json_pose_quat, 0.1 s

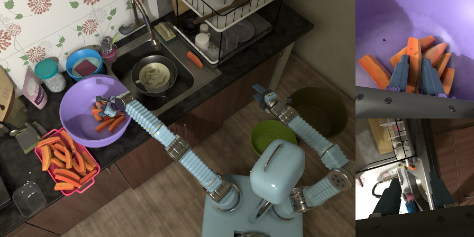R 484 70 111, 75 56 -36, -29 -20 -93, 50. L 319 821 46, 7 70 -71, 99 -10 0, 25. Camera -379 251 1370, 47 12 -88, 15 -99 -6
{"right": {"position": [0.484, 0.070, 0.111], "rotation": [0.509, -0.734, 0.372, -0.252], "gripper": 0.050}, "left": {"position": [0.319, 0.821, 0.046], "rotation": [0.256, -0.687, -0.618, -0.283], "gripper": 0.025}}

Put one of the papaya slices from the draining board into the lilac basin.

{"left": {"position": [0.320, 0.820, 0.046], "gripper": 0.024}}
